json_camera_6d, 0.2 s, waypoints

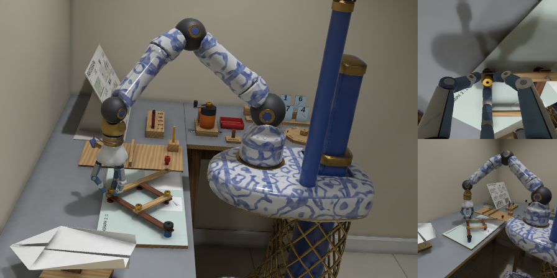R -292 147 1591, -10 91 40, 94 -4 33, 27, tips 0 -22 147, 18 10 147, -19 10 147. Base. Camera 862, 10 -91 -40
{"arm": {"position": [-0.292, 0.147, 1.591], "rotation": [-0.318, -0.412, 0.854, 0.942, -0.038, 0.332], "gripper": 0.027, "thumb": [0.000, -0.022, 0.147], "index": [0.018, 0.010, 0.147], "middle": [-0.019, 0.010, 0.147]}, "base": [0.000, 0.000, 0.000]}

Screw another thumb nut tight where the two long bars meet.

{"arm": {"position": [-0.292, 0.147, 1.592], "rotation": [-0.577, -0.382, 0.722, 0.810, -0.157, 0.565], "gripper": 0.017, "thumb": [0.000, -0.017, 0.147], "index": [0.013, 0.008, 0.147], "middle": [-0.014, 0.008, 0.147]}, "base": [0.000, 0.000, 0.000]}
